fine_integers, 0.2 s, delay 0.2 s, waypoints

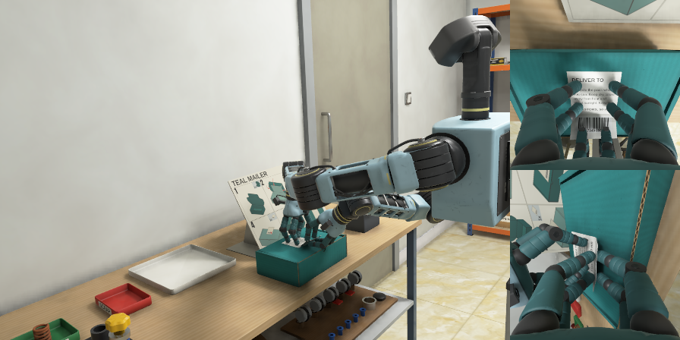R 492 96 100, 74 1 -67, -67 -1 -74, 0, tips 18 -7 131, 19 8 131, -19 8 131, -19 -8 131. L 556 95 92, 1 0 -100, 0 -100 0, 36, tips 19 26 131, 19 -26 131, -19 -26 131, -19 26 131. Base. Camera -299 1152 607, 68 -70 -20, -73 -68 -7
49169,9580,9977,-17309,17119,-7601,0,1845,-717,13057,1857,846,13147,-1857,799,13086,-1857,-807,13056,55611,9525,9180,31374,65,123,3555,1853,2607,13106,1857,-2568,13064,-1857,-2581,13089,-1857,2561,13123,0,0,0

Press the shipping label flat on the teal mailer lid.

49177,9594,10039,-17301,17129,-7606,1704,1845,-1517,13057,1857,1842,13055,-1857,1599,13086,-1857,-1431,13049,55595,9552,8679,31361,65,58,3593,1852,2650,13132,1857,-2585,13132,-1857,-2586,13138,-1857,2699,13052,1,-63,3
